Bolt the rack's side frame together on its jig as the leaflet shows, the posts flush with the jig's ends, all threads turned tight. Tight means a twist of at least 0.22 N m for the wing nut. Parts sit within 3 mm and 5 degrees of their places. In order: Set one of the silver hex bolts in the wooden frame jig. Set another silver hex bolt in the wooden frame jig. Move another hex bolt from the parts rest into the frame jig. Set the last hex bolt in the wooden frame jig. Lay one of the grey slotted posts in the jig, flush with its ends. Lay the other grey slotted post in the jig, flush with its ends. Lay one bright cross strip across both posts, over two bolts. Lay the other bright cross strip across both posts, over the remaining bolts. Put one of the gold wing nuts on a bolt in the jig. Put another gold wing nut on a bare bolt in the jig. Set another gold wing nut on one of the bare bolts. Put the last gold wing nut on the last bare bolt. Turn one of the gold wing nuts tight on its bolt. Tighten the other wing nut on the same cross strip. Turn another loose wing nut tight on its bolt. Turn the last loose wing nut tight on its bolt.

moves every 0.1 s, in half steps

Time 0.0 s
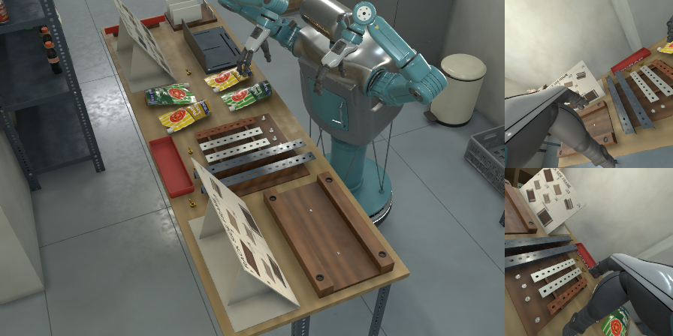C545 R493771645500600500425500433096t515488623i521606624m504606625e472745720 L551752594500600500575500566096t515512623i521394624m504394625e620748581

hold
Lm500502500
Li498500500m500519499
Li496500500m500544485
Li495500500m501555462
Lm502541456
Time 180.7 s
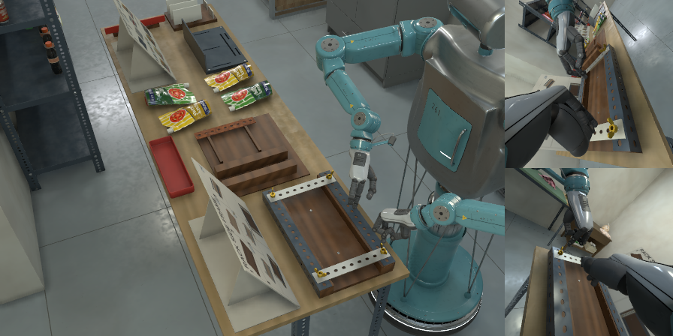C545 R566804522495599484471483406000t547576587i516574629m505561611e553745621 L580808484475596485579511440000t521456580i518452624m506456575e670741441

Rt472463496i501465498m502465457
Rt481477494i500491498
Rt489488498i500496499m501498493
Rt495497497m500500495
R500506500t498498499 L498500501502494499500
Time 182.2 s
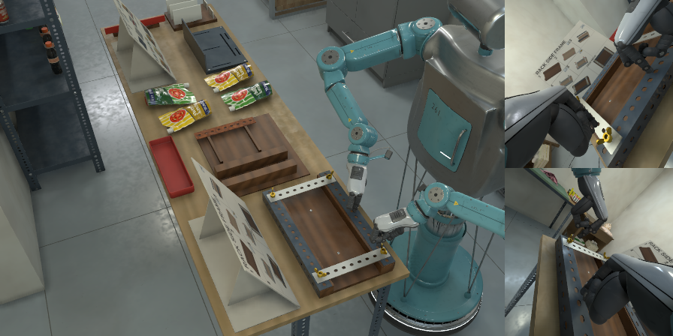C545 R566818523495599484471483406000t521544580i517548625m506544575e555755621 L578811484484599493597517516000t521456580i518452625m506456575e665753443

L498506501509468504500
L498504501505480502500
L498502501503488501500
L498500501501494502500
L500500500
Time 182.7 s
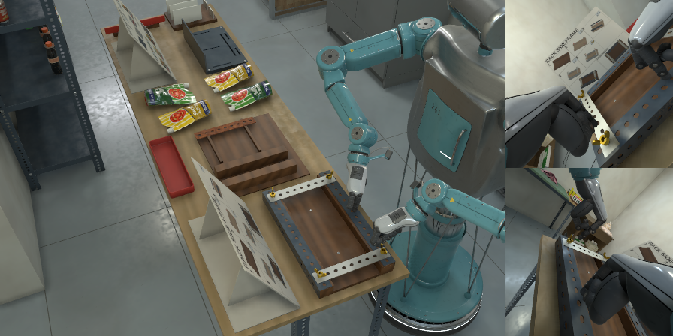C545 R566818523495599484471483406000t521544580i517548625m506544575e554755621 L578812484483598495594517530000t521456580i518452625m506456575e662755444

hold
hold
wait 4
R500512500 L500514500
R500522500 L499526503
R501522502 L502528508
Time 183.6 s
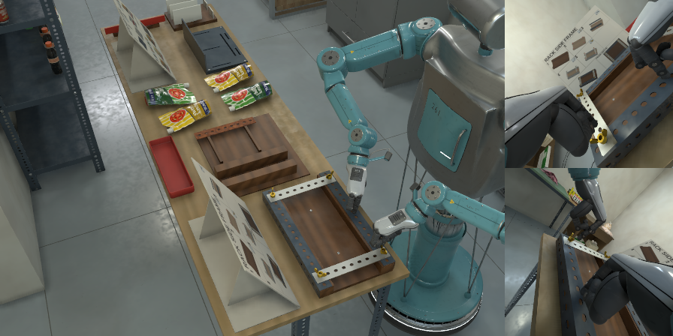C545 R566820523495599484471483406000t521544580i517548625m506544575e555756621 L578815484483598495594518530000t521456580i518452625m506456575e662757445

R501518502 L506522511
R498514501 L518512522
R499518503 L533504528
L540502515
L538502495i500503499
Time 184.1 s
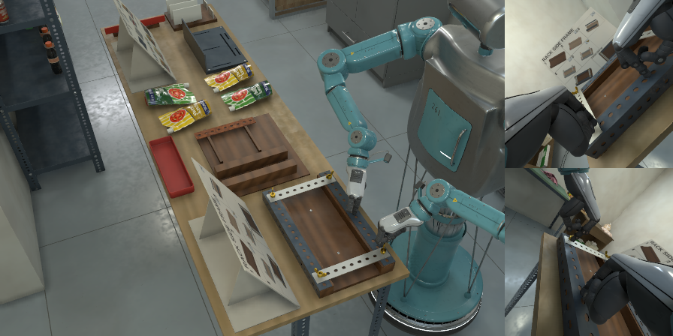C545 R566822522495598483471482406000t521544580i518547624m506544575e555758621 L583818489483598495594518530000t521456580i517450625m506456575e664760445

L526502472
Ri499502501 L510502459i500504499
L488502452
L469500455
L458500477i499499500e475492500
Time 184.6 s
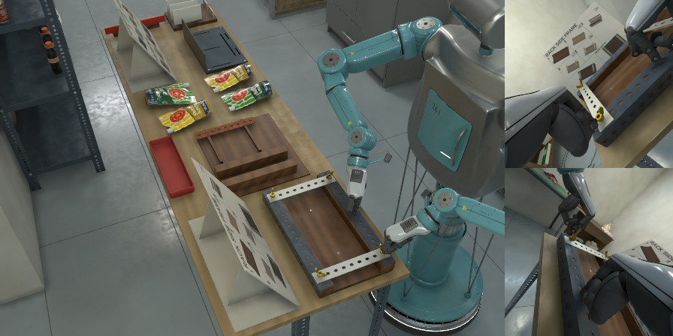C545 R566822523495598482471482406000t521544580i517547624m506544575e555758621 L585818481483598495594518530000t521456580i518456623m506456575e670756444

Ri499503501 L456498498i499499500e462502505
L465498523e460512510
L483498541e465518512
L505500547i499497501e478516510
Ri499504501 L524502546i499497501
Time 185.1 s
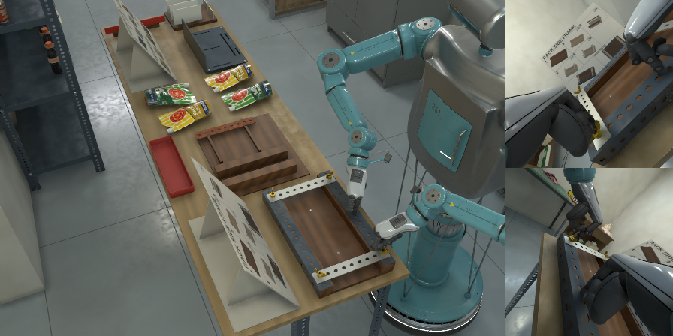C545 R566822522495598483471482406000t521544580i517546624m506544575e555758621 L579818484483598494594518530000t521457580i518454624m506456575e662758445

L536502526i499498501
Ri499504501 L539500502i499497501
Ri499505502 L531500477i499499500
L513502461i500502499
L491502453i500502499
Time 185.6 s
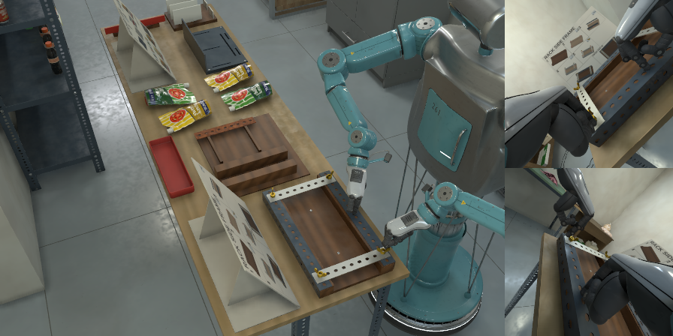C545 R566822523495598482471482406000t521544580i517548625m506544575e555758621 L587818486483598495594518530000t521456580i517450625m506456575e669757444

L473502453i500501500
Ri499504501 L460500471i499496501
L455500492i499497501
L463500520i499498501
Ri498506502 L477500537e460512510
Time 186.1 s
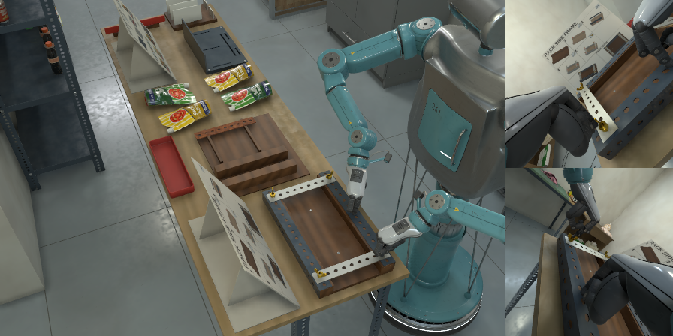C545 R566821522495598483471482406000t521544580i517548624m506544575e555758621 L579818481483598495594517530000t521456580i518454624m506456575e665757444

L499500546i499497501
Ri499505502 L519498544i499498501
Ri499503501 L536500529i500501500
L540502508i500503499
Ri499502501 L532502483i500504499
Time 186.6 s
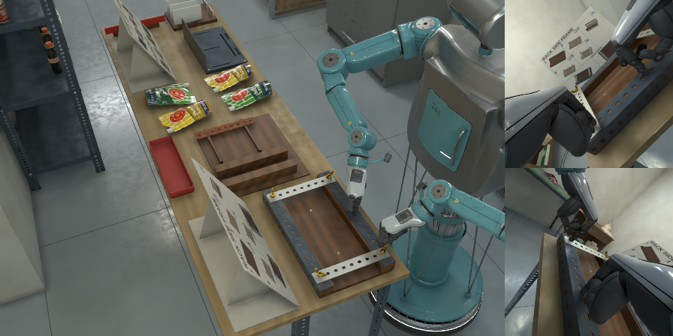C545 R566822523495598482471482406000t521544580i517548625m506544575e555758621 L585818489483598494594518530000t521456580i516447626m506456575e664759445

Ri499503501 L517502464i500504499
L496502454
L477502453i500504499
L461500469
L455500488
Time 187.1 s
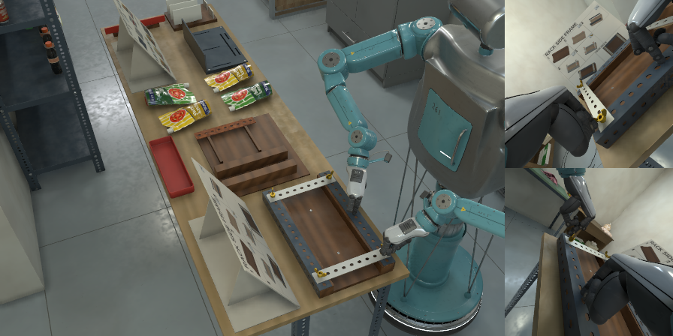C545 R566822523495598482471482406000t521544580i517548625m506544575e555758621 L585819481483598495594517530000t521456580i518456623m506456575e669756444

L460500514i499496502e458506506
L474500532i499494502
L494500544i499495502
L515500546i499497501
L534500534i499498501
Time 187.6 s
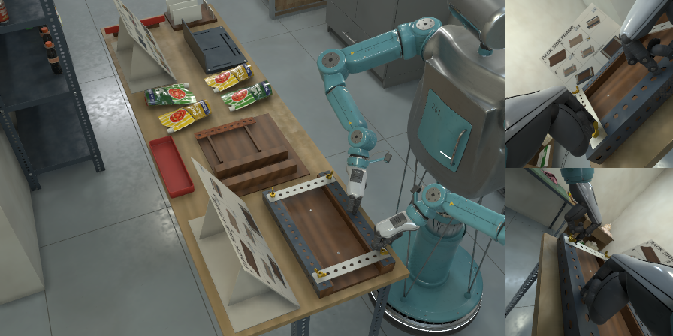C545 R566822522495598483471482406000t521544580i517547624m506544575e555758621 L580819487483598494594518530000t521456580i517450625m506456575e662759446

L540500515
L535502488i500503499
L521502466i500504499
L501502454i500503499
L479502452i500502499
